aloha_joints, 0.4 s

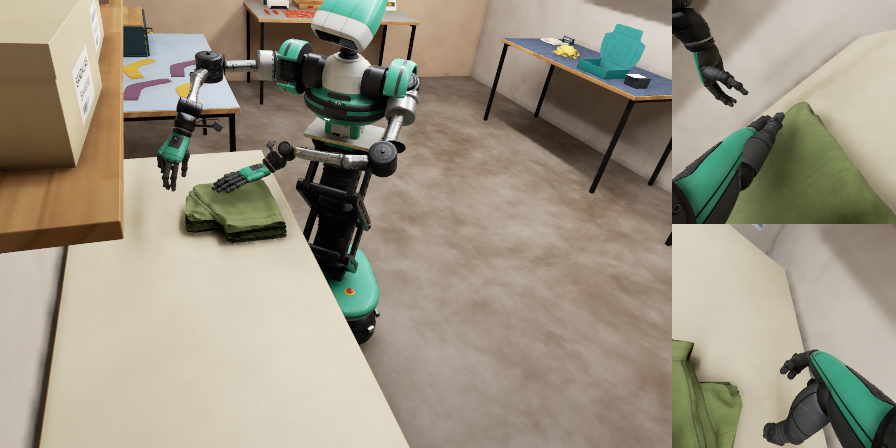R joints 93 60 -94 86 -110 52 -156, 617 -328 983, 2 -10 -99, 99 14 0, 72, tips 15 3 124, 24 90 126, 6 90 126, -10 40 66, -21 39 60. L joints 61 8 -90 93 12 -51 59, 425 -214 860, 22 -20 -95, -68 67 -30, 29, tips 56 -104 74, 26 -143 96, 4 -153 102, -18 -145 98, -40 -123 85. Torso joints 290. Base. Camera 1709 512 1748, -80 -23 -56, -34 94 9
[1.059, 0.135, -1.574, 1.624, 0.205, -0.887, 1.027, 0.30, 0.056, -0.104, 0.074, 0.026, -0.143, 0.096, 0.004, -0.153, 0.102, -0.018, -0.145, 0.098, -0.040, -0.123, 0.085, 1.630, 1.039, -1.635, 1.503, -1.923, 0.914, -2.722, 0.75, 0.015, 0.003, 0.124, 0.024, 0.090, 0.126, 0.006, 0.090, 0.126, -0.010, 0.040, 0.066, -0.021, 0.039, 0.060, 0.290, 0.000, 0.000, 0.000]

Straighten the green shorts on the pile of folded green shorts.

[1.007, -0.078, -1.568, 1.391, 0.124, -0.871, 1.050, 0.30, 0.055, -0.104, 0.074, 0.026, -0.143, 0.096, 0.004, -0.153, 0.103, -0.018, -0.145, 0.098, -0.040, -0.123, 0.086, 1.630, 1.038, -1.636, 1.502, -1.923, 0.914, -2.722, 0.75, 0.015, 0.004, 0.124, 0.024, 0.090, 0.126, 0.006, 0.090, 0.126, -0.010, 0.041, 0.066, -0.021, 0.039, 0.059, 0.290, 0.000, 0.000, 0.000]
